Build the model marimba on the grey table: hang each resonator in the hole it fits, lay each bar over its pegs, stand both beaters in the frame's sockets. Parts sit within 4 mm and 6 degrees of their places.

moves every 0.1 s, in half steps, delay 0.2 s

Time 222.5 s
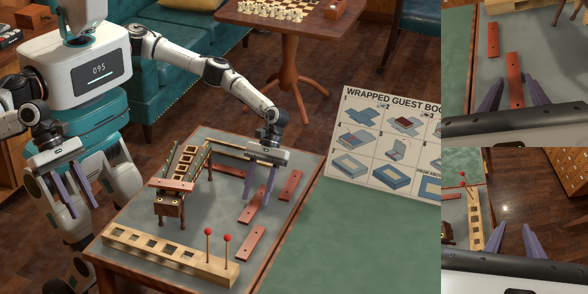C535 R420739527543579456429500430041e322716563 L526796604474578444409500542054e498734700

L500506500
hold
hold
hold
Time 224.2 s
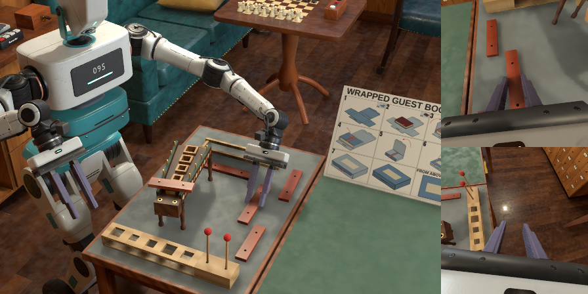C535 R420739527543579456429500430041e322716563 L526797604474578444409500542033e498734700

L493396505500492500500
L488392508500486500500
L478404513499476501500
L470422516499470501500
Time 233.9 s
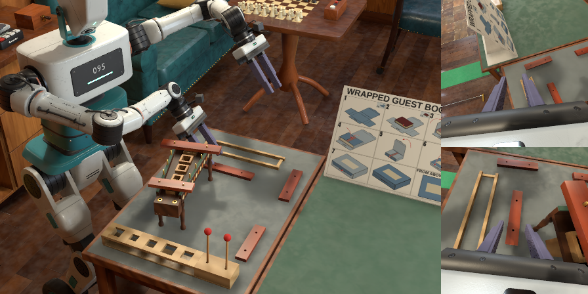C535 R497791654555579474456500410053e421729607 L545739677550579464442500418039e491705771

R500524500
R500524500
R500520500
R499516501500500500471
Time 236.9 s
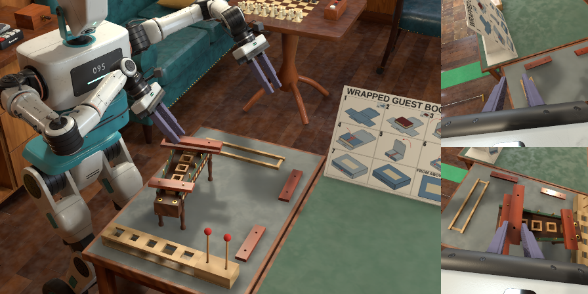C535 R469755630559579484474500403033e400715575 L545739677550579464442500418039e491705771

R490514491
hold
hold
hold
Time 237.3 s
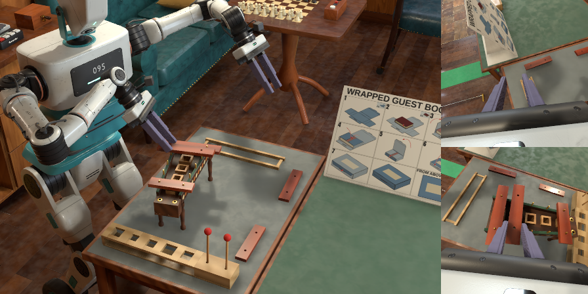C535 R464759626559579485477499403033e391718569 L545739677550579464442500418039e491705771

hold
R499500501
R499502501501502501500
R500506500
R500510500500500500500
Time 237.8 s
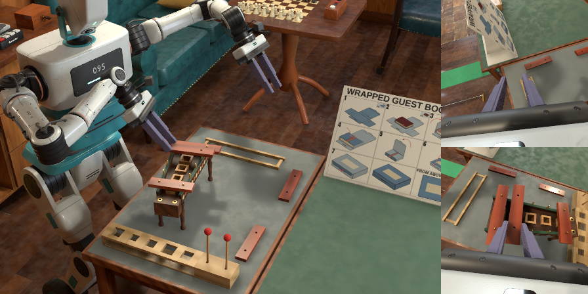C535 R464759626559580485476500403033e392718570 L545739677550579464442500418039e491705771

R500510500
R500510500
R500510500
R500510500
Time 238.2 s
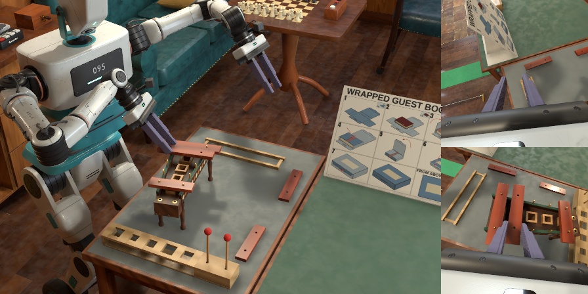C535 R464761626559580485476500403033e392719570 L545739677550579464442500418039e491705771

R500510500
R500510500
R500508500
R500506500
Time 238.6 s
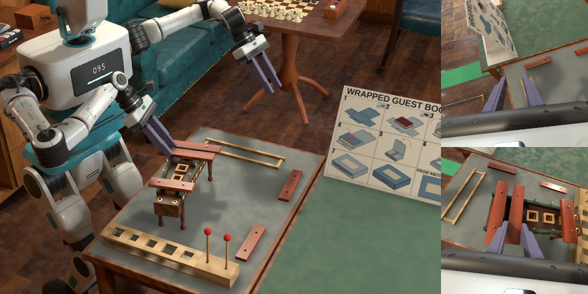C535 R464763626559580485476500403033e392720570 L545739677550579464442500418039e491705771

hold
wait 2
R499502499500500500510
R499500499500500500506
hold
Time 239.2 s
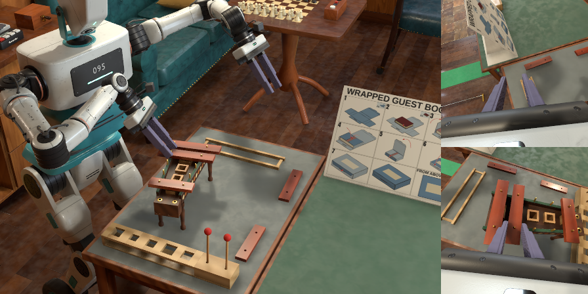C535 R464764626559579485476500403033e391721569 L545739677550579464442500418039e491705771

hold
hold
hold
hold
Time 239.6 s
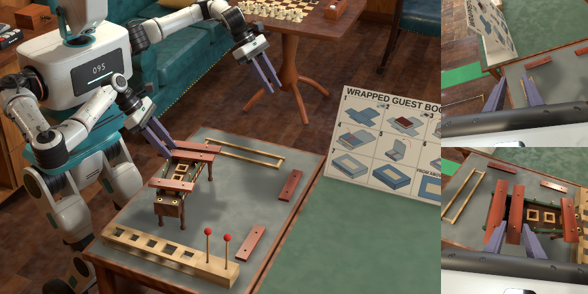C535 R464764626559579485476500403039e391721569 L545739677550579464442500418039e491705771

hold
R500488500
R501470501
R501448501500494500500
R500430503499488501500e493454493 Le500500500
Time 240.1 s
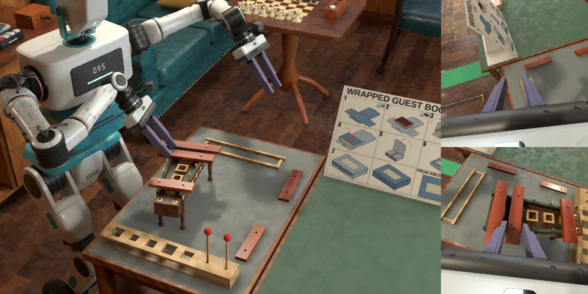C535 R464761626559579485476500403039e392719570 L545739677550579464442500418039e491705771

R500416503499480501500
R502408504497474503500
R500410503499474504500
R499420504500476503500
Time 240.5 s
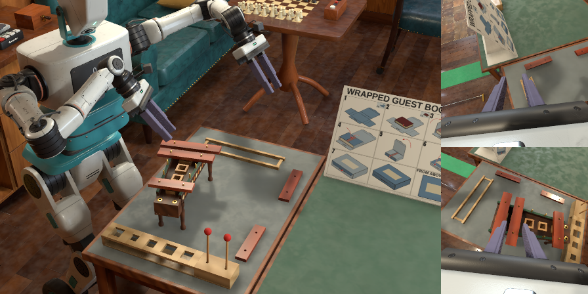C535 R464746627560580491487499401039e390712569 L545739677550579464442500418039e491705771

R500442503499482501500
R501464501499488501500
R501482501500494500500
hold
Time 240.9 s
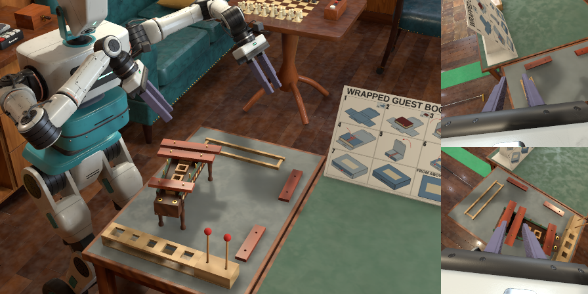C535 R464731628558581500503498400039e388704568 L545739677550579464442500418039e491705771

hold
hold
B501500504
B502500513
B504500527
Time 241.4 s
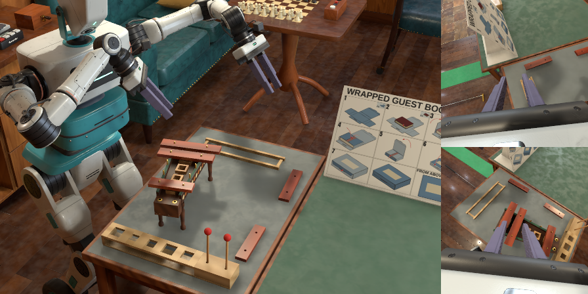C535 R464730628559581501505498400039e388704568 L545739677550579464442500418039e491705771

R500500503 L501502501 B507500542
L500502503 B509501554
R501500501 L500502503 B510501562
R501500501 L500500503 B511501568
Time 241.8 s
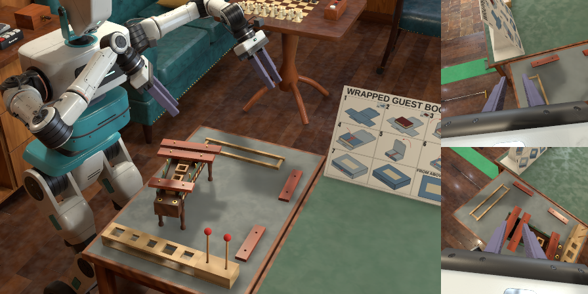C535 R470730633558581506512498401039e398704568 L547739689553579468449500414039e485705778

R501500501500498500500 B512500572
B512500572
R500500500 B511501569
B510501563
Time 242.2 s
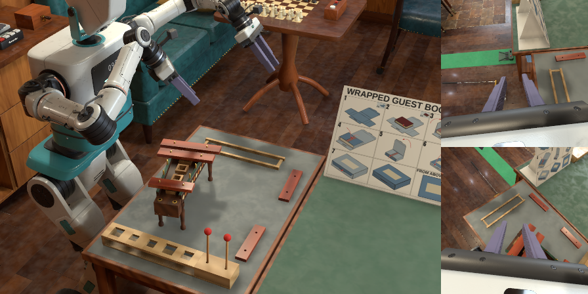C535 R483730650556581517533498406039e426704572 L548739721558579480467500406039e469705796

B509501554
B507500542
B505500529
R499500499 L500500497 B502500515
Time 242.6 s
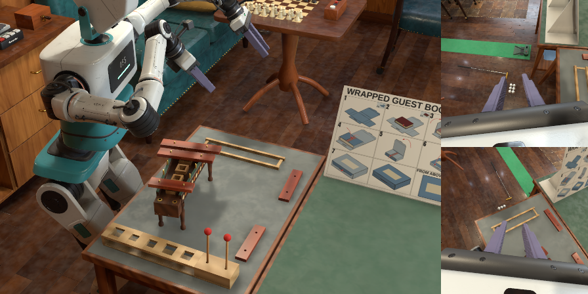C535 R493730669551581528551498414039e452704581 L542739750561579491486500401039e450705808

R498500496 L501500496
R500500497500502500500
hold
hold
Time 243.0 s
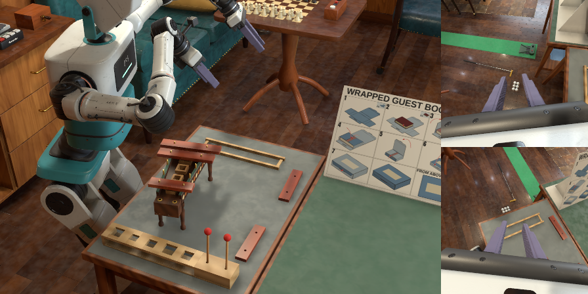C535 R494730674550581531555498417039e459704584 L540739758561579495491500400039e445705811

hold
hold
R502488491500498500515
R507482477500496500500
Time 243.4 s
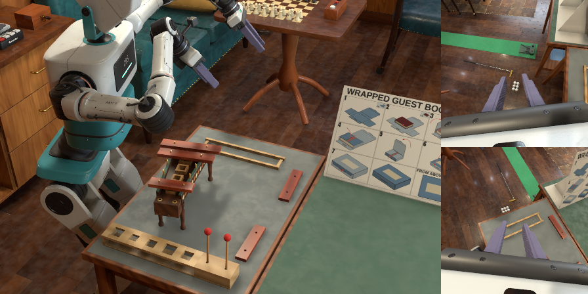C535 R495730674550581530555498416039e459704584 L540739758561579495491500400039e445705811

R515494449500494500500
R524514425499490501500
R527532412499486501500
R527544409500486503500
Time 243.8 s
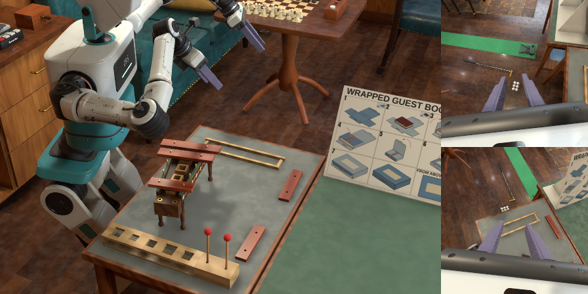C535 R497728666549581532558498418054e456705579 L540739758561579495491500400039e445705811

R527548409500486503500
R527550409499486501500
R527550409497486500500
R527550409499486501500
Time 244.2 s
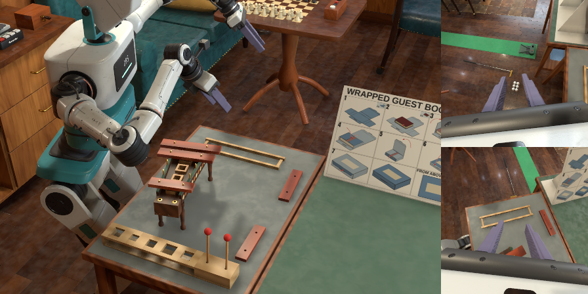C535 R503738646543582537566499425054e443715564 L540739758561579495491500400039e445705811

R527550409499488501500
R527550409499488501500
R527550409499486501500
R527550409497486500500
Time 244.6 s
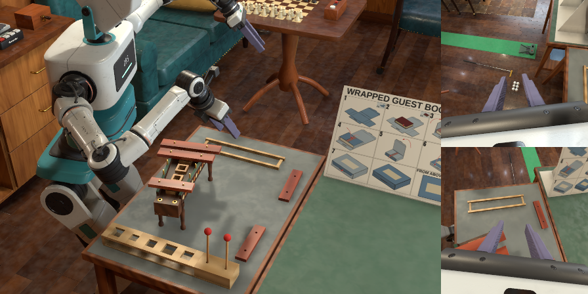C535 R508749626538583541574499432054e431723556 L540739758561579495491500400039e445705811

R527550409497486500500
R526550408497486503500
R527550409497488503500
R527550409497488500500
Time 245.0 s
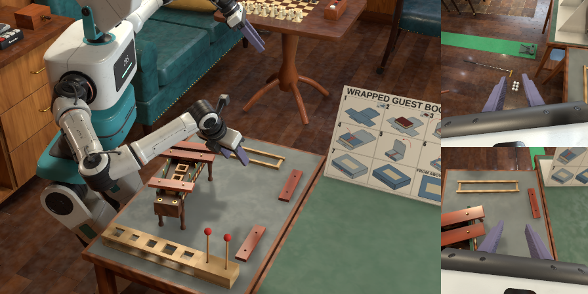C535 R515761604532584544581500442054e425727553 L540739758561579495491500400039e445705811

R526550411497486500500
R526552413497488500500
R524556422497488500500
R520558429497490500500
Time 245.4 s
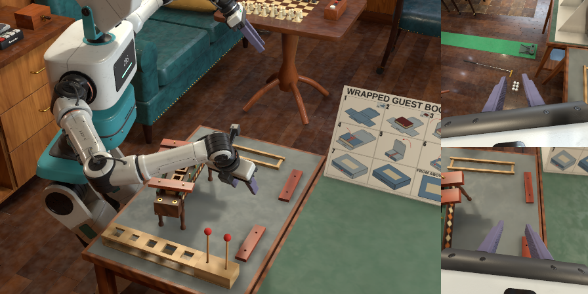C535 R521772584527584547587500450054e429730555 L540739758561579495492500400039e445705811

R518562444497492500500
R514562457497494500500
R510554471
R505540486497500500500
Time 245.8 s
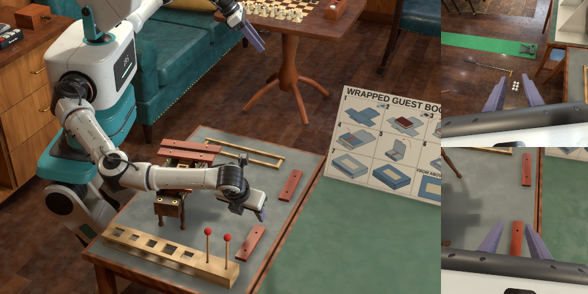C535 R524784572523585548590501456054e435731559 L540739758561579495492500400039e445705811

R501522496
hold
hold
R501500499
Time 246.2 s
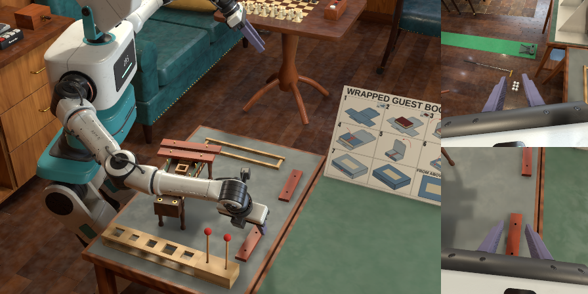C535 R524791570522585548590500457054e439733562 L540739758561579495492500400039e445705811

hold
hold
R501508501
R501518501500498500500
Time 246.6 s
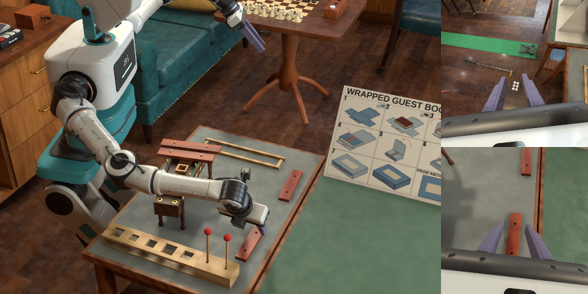C535 R525791569523585547590500457054e439733563 L540739758561579495492500400039e445705811

R504526501
R506526500
R503522500
R500518500500500500471
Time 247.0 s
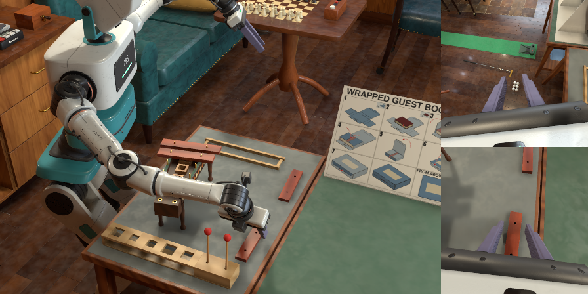C535 R525795570522585548591500458054e440734564 L540739758561579495492500400039e445705811

R500510500
R500504500
hold
hold
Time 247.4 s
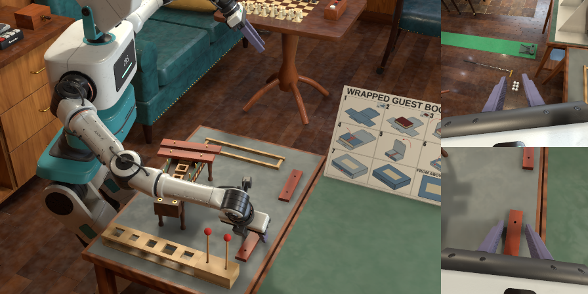C535 R525798570522585548591501458054e441735565 L540739758561579495492500400039e445705811

hold
hold
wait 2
R500486500500500500490
R500468500500502500500
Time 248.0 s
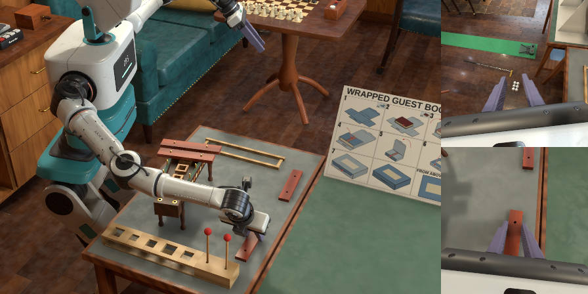C535 R525798570522585548591500458033e441735565 L540739758561579495492500400039e445705811

R501444499500510500500
R504424498500518500500
R504408498501524499500
R504402498501528499500
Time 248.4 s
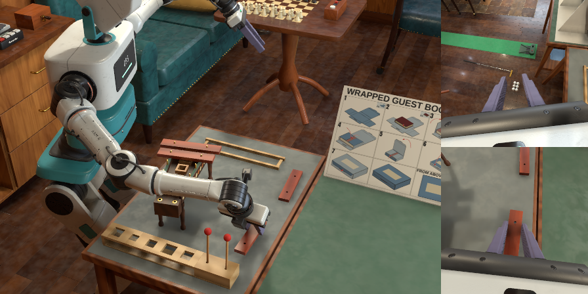C535 R526789569524585546588500453033e439733563 L540739758561579495491500400039e445705811

R504400498500530500500
R504400498501530501500
R503406497501530501500
R503416497500526500500
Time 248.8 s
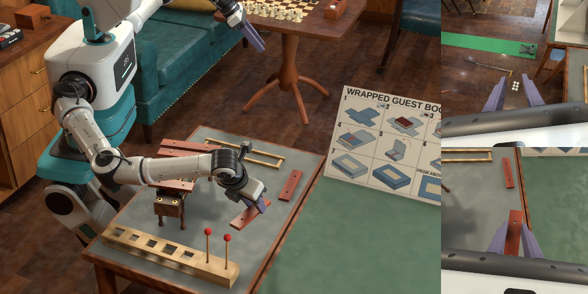C535 R527765569535585539574500433033e431725556 L540739758561579495492500400039e445705811

R503438497500520500500
R503460500500512500500
R503480500500506500500
R500494500
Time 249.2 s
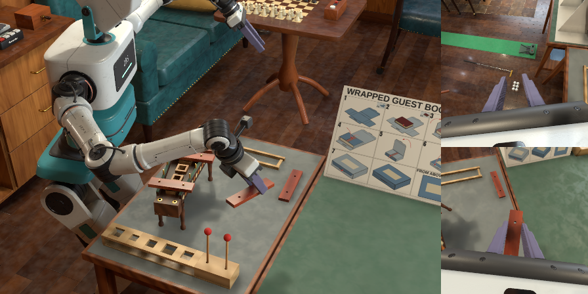C535 R527752568540585533563500422033e430721555 L540739758561579495492500400039e445705811

hold
hold
B500500499
B500500492
B500500480
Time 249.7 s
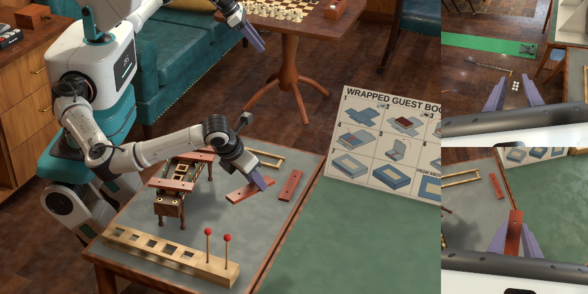C535 R527750568541585532562500421033e430720555 L540739758561579495491500400039e445705811

R500500497 B500500465
R498500496 L500500497 B500500452
L501500496 B500500442
B500500435
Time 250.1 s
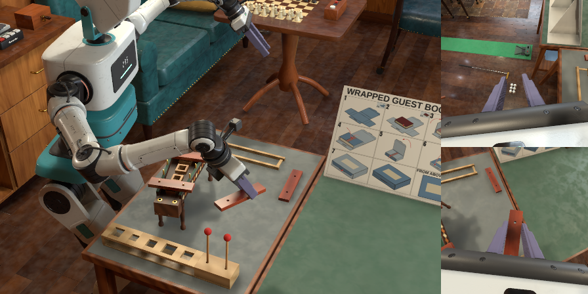C535 R515750555544585528554500416033e417720551 L546739743561579489482500402039e457705805

R499500499 B500500429
B500500427
B500500429
B500500434
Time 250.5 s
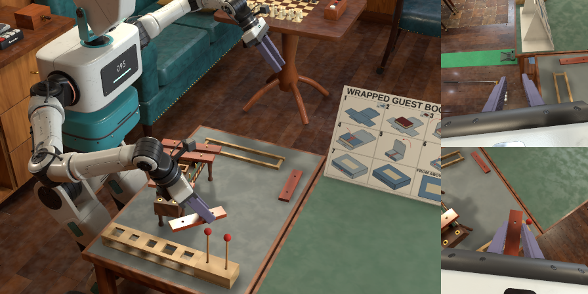C535 R489750534548585520538500407033e396720549 L554740713557579478464500407039e475705793

B500500441
B500500450
R501500501 B500500462
B500500476
